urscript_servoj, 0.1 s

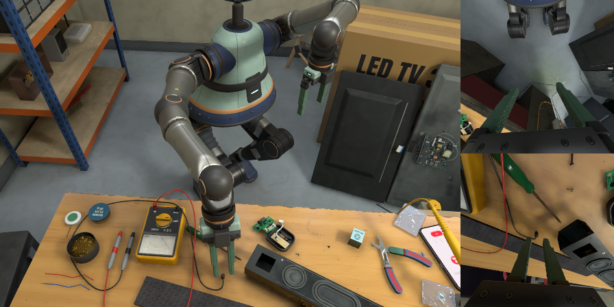R joints 112 43 -117 35 101 -77 21, 608 -539 774, 32 -20 -93, 52 85 0, 24. L joints 125 3 -97 71 125 -97 69, 410 -28 854, 0 0 -100, 0 100 0, 80. Torso joints 40. Camera 868 -744 1521, -51 44 -74, 65 76 0
servoj([1.9634, 0.7561, -2.0408, 0.6079, 1.7542, -1.3354, 0.3645]) # right
rq_move(180) # right
servoj([2.1891, 0.0526, -1.6866, 1.2474, 2.1820, -1.6943, 1.1982]) # left
rq_move(0) # left
set_torso([0.040])

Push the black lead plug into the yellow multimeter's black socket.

servoj([1.9494, 0.7789, -2.0396, 0.6460, 1.7440, -1.3119, 0.3858]) # right
